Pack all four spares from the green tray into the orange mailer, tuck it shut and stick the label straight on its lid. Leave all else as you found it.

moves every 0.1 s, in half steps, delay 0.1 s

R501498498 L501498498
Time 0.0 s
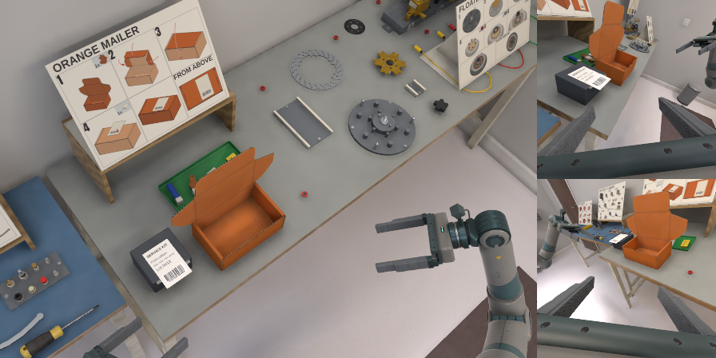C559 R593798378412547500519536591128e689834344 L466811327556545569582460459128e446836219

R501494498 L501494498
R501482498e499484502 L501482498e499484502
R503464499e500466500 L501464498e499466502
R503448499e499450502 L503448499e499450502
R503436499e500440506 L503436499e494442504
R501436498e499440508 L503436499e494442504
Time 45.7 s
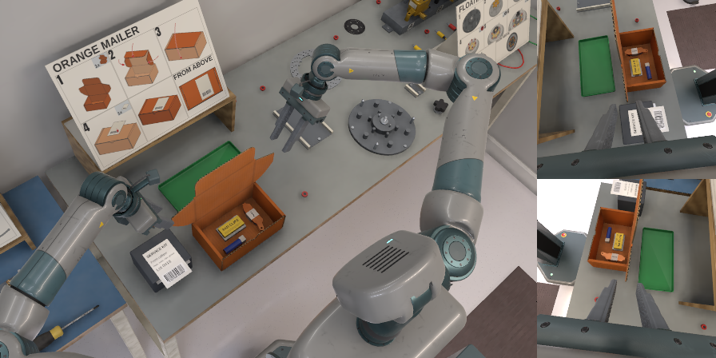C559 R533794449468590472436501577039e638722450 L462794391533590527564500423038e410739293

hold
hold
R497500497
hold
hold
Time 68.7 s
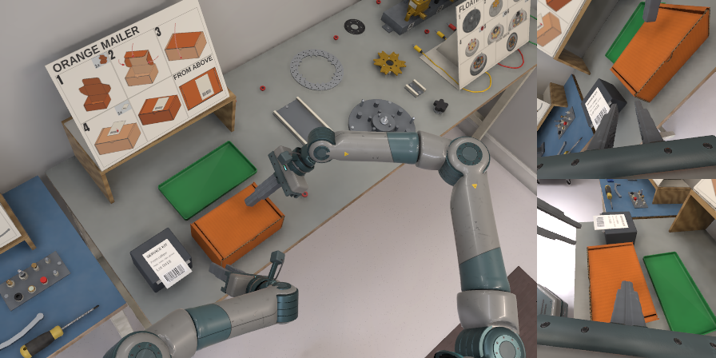C559 R514814416438574476464500593000e640755416 L496818369450568553583555509034e465737292

R549460571500472500500 L466496477483530530500
R534476547500480500500 L466498477483530528500
L466498477483530528500
L465496474483530528500e492478465
L463496474483530530500
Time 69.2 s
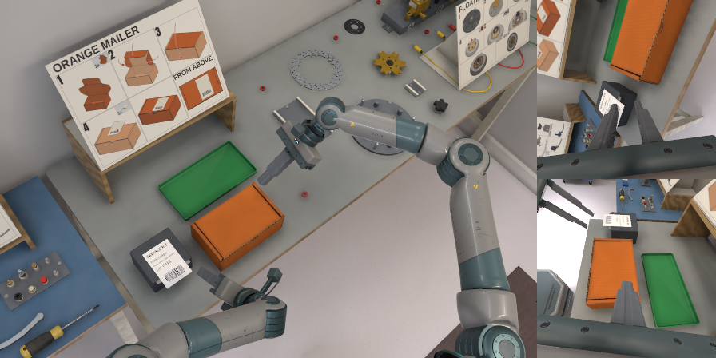C559 R522807427442574467450500587000e640757416 L488818364448563557568571483034e463732285

R501498498 L463494474483532530500
L461496473483532530500e472504449
L457496472483530528500e457530437
R499498497 L462498471485526524500e452544438
L473498480490516516500e467532456
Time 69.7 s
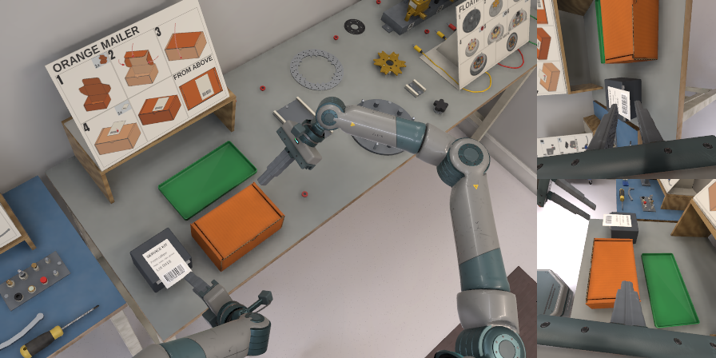C559 R522807427442574467451500587000e640757416 L480817359448560562544580459034e458731275

hold
hold
hold
hold
hold
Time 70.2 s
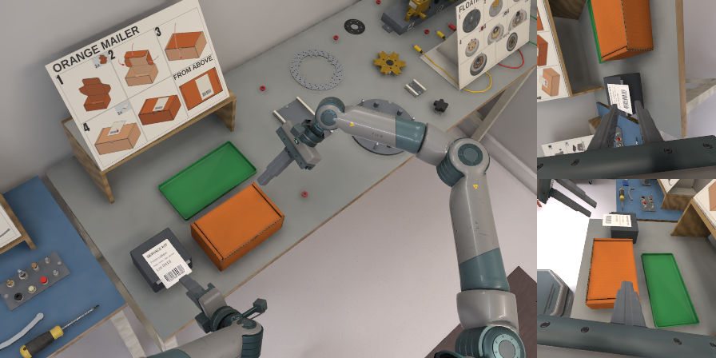C559 R522807427442574467451500587000e640757416 L477817357449559562538581455034e454734270

hold
L499498497
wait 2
L487512512
L474526529
L467536539500502500500
R501498498 L469534538
L473528533e497524514
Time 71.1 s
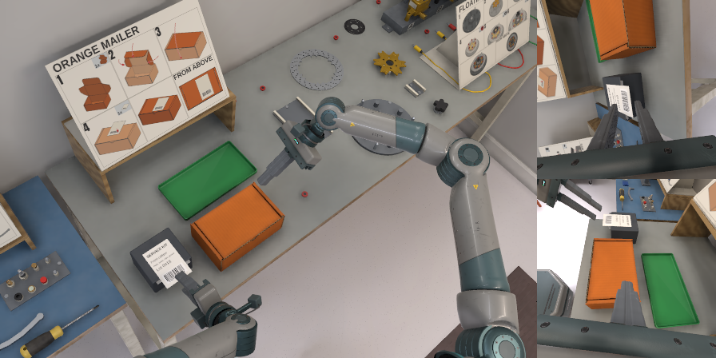C559 R522807427442574467451500587000e640757416 L474820361449559562538581455034e453738271

L478520526500500500492
L485500518
L492482510
L497478503
hold
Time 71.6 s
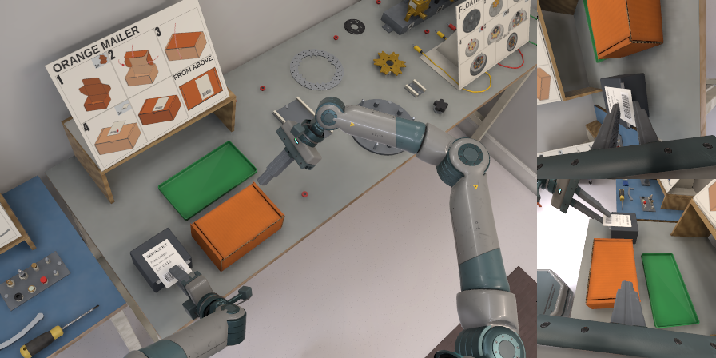C559 R522807427442574467451500587000e640757416 L469824367449560562538580454026e453740272

hold
L501498498502500501474
hold
hold
hold
